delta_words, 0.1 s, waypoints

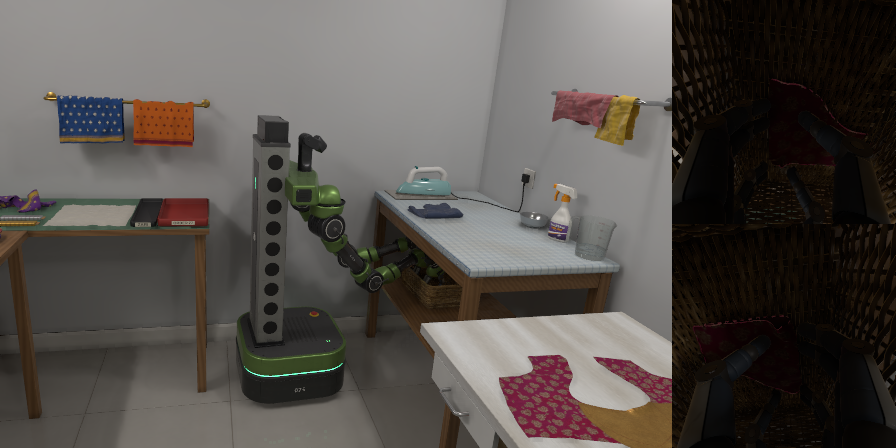R 545 1050 2360, -3 100 7, -96 -1 -27, 30, tips 0 -24 145, 12 23 147, -12 23 147. L 515 1051 2464, 1 100 -7, 96 1 28, 30, tips 0 24 146, 12 -23 147, -12 -23 147. Base. Camera 1478, 2 30 96, 100 -6 0

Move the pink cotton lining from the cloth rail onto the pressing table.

R up 14 tipaway 0 open 1t500500500i500500500m500500500 L up 14 tipaway 0 open 1t500500500i500500500m500500500 B500500500
